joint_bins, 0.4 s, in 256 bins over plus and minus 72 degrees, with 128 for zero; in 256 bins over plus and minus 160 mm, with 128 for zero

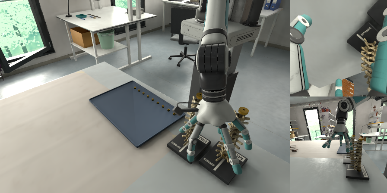R joints -40 62 55 15 51 -139, 613 536 189, 4 30 -95, -99 15 0, 156, tips 0 -86 147, 112 -36 130, 50 70 147, -50 70 147, -109 -35 133. Torso joints 887. Base. Camera 974 721 626, -45 -68 -59, -83 56 -2

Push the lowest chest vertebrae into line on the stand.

128 140 124 130 121 125 251 128 128 128 128 128 128 128 128 128 128 128 128 128 128 128 128 128 128 128
